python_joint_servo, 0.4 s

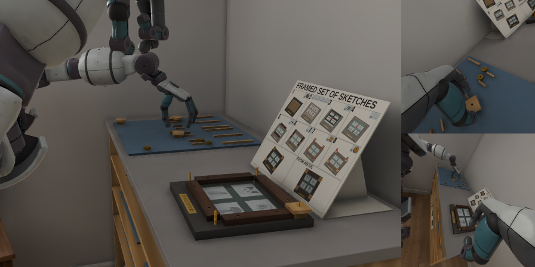R joints 140 97 -43 119 132 -104 -3, 342 -444 384, 0 0 -100, 71 71 0, 16, tips 24 32 133, 26 84 135, 8 55 93. L joints 138 80 -96 110 88 -58 9, 717 421 68, 0 1 -100, -92 38 0, 56, tips 22 -20 153, 30 -96 154, 5 -97 154. Torso joints 274. Base. Camera 167 -1109 427, 38 89 -24, 92 -39 0
right.servo_j([2.451, 1.696, -0.752, 2.079, 2.307, -1.815, -0.050])
right.gripper.move(0.016)
right.move_thumb(0.024, 0.032, 0.133)
right.move_index(0.026, 0.084, 0.135)
right.move_middle(0.008, 0.055, 0.093)
left.servo_j([2.407, 1.388, -1.668, 1.917, 1.539, -1.016, 0.160])
left.gripper.move(0.056)
left.move_thumb(0.022, -0.020, 0.153)
left.move_index(0.030, -0.096, 0.154)
left.move_middle(0.005, -0.097, 0.154)
torso.move(0.274)
base.move(0.000, 0.000, 0.000)

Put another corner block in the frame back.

right.servo_j([2.451, 1.695, -0.752, 2.079, 2.307, -1.815, -0.049])
right.move_middle(0.009, 0.055, 0.093)
left.servo_j([2.392, 1.391, -1.671, 1.917, 1.537, -1.000, 0.148])
left.move_thumb(0.022, -0.019, 0.153)
